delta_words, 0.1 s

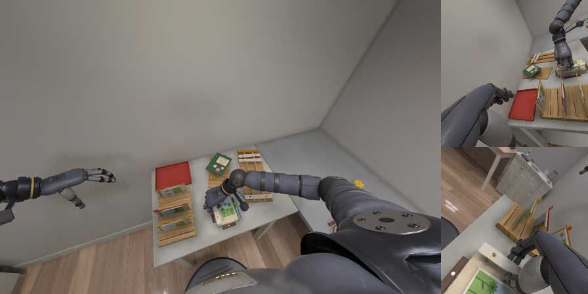R -26 701 257, -2 100 3, -94 -1 -33, 18, tips 15 30 125, 24 63 125, 6 63 125, -10 42 59, -22 41 54. L -435 489 234, 23 97 8, -64 21 -74, 96, tips 15 12 123, 21 -106 124, 4 -106 125, -13 -107 122, -28 -104 102. Base. Camera 770, 0 74 68, 100 0 0

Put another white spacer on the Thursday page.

R down 1 away 1 tipaway 0 close 15t500506499i500496499m500497499r500499501l500500500 L right 0 B500500500
